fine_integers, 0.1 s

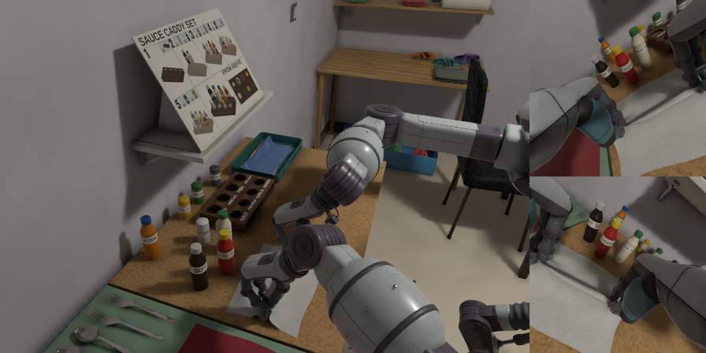R 741 222 44, 1 0 -100, 100 0 1, 0, tips 22 40 152, 31 55 152, 6 54 151. L 744 410 45, 1 -1 -100, -100 -1 -1, 0, tips 21 -40 151, 31 -55 152, 7 -54 151. Base. Camera 525 982 768, 30 -79 -53, -94 -35 0
74119,22249,4426,22207,22149,146,0,2167,3955,15165,3129,5469,15200,636,5432,15143,74388,40956,4526,-22306,22100,-155,0,2082,-3952,15143,3067,-5516,15237,670,-5382,15108,0,0,0

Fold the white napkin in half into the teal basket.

74148,22233,5694,22147,22093,190,0,2393,6037,14471,2812,4276,14580,680,5173,14976,74365,40964,5717,-22317,22102,-136,0,2369,-5931,14488,2878,-4239,14547,676,-5144,14937,3,-7,1
